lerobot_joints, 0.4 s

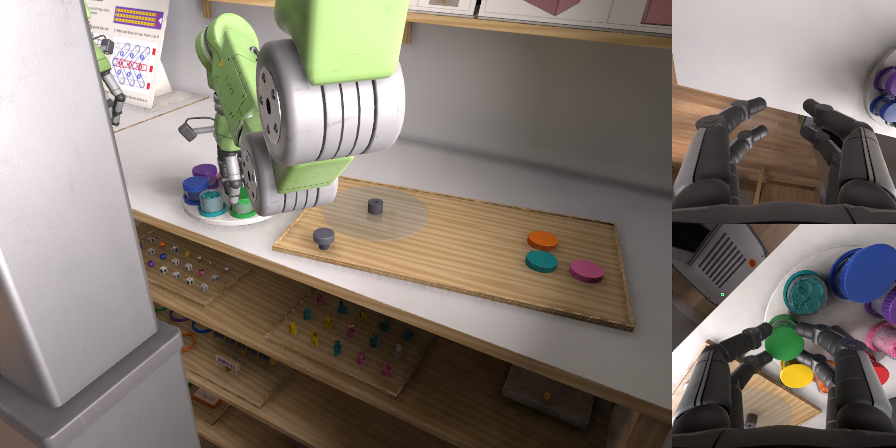R joints -53 13 21 78 122 145 122, 360 170 853, 0 0 -100, 60 80 0, 24, tips 19 -20 145, 18 20 145, -18 22 145, -18 -22 145. L joints 50 -26 86 52 59 -147 113, 328 496 935, 0 0 -100, 23 -97 0, 40, tips 18 28 147, 18 -28 147, -18 -28 146, -18 28 147. Torso joints 723. Base. Camera -256 -385 1277, 74 43 -52, 51 -86 1
{"right_j1.pos": -52.7, "right_j2.pos": 13.2, "right_j3.pos": 20.9, "right_j4.pos": 77.6, "right_j5.pos": 122.1, "right_j6.pos": 145.3, "right_j7.pos": 121.6, "right_grip.pos": 19, "right_thumb_x.pos": 18.7, "right_thumb_y.pos": -19.5, "right_thumb_z.pos": 145.2, "right_index_x.pos": 18.4, "right_index_y.pos": 20.3, "right_index_z.pos": 145.3, "right_middle_x.pos": -18.4, "right_middle_y.pos": 22.2, "right_middle_z.pos": 145.4, "right_ring_x.pos": -18.4, "right_ring_y.pos": -21.6, "right_ring_z.pos": 145.4, "left_j1.pos": 50.1, "left_j2.pos": -26.1, "left_j3.pos": 86.3, "left_j4.pos": 52.0, "left_j5.pos": 59.0, "left_j6.pos": -146.9, "left_j7.pos": 112.5, "left_grip.pos": 32, "left_thumb_x.pos": 18.2, "left_thumb_y.pos": 28.4, "left_thumb_z.pos": 146.6, "left_index_x.pos": 18.4, "left_index_y.pos": -27.8, "left_index_z.pos": 146.8, "left_middle_x.pos": -18.4, "left_middle_y.pos": -27.6, "left_middle_z.pos": 146.1, "left_ring_x.pos": -18.4, "left_ring_y.pos": 28.2, "left_ring_z.pos": 147.0, "t1.pos": 722.6, "forward.pos": 0.0, "left.pos": 0.0, "turn_left.pos": 0.0}

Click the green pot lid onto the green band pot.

{"right_j1.pos": -52.7, "right_j2.pos": 13.6, "right_j3.pos": 19.7, "right_j4.pos": 77.6, "right_j5.pos": 123.5, "right_j6.pos": 143.6, "right_j7.pos": 122.9, "right_grip.pos": 6, "right_thumb_x.pos": 17.7, "right_thumb_y.pos": 5.5, "right_thumb_z.pos": 133.3, "right_index_x.pos": 21.4, "right_index_y.pos": -15.3, "right_index_z.pos": 126.8, "right_middle_x.pos": -15.4, "right_middle_y.pos": -16.8, "right_middle_z.pos": 124.4, "right_ring_x.pos": -15.4, "right_ring_y.pos": 17.4, "right_ring_z.pos": 123.4, "left_j1.pos": 50.1, "left_j2.pos": -26.0, "left_j3.pos": 86.3, "left_j4.pos": 51.9, "left_j5.pos": 59.0, "left_j6.pos": -146.9, "left_j7.pos": 112.5, "left_grip.pos": 32, "left_thumb_x.pos": 18.1, "left_thumb_y.pos": 28.5, "left_thumb_z.pos": 146.9, "left_index_x.pos": 18.4, "left_index_y.pos": -27.4, "left_index_z.pos": 146.5, "left_middle_x.pos": -18.4, "left_middle_y.pos": -27.6, "left_middle_z.pos": 146.0, "left_ring_x.pos": -18.4, "left_ring_y.pos": 28.9, "left_ring_z.pos": 147.2, "t1.pos": 722.4, "forward.pos": 0.1, "left.pos": 0.1, "turn_left.pos": 0.0}
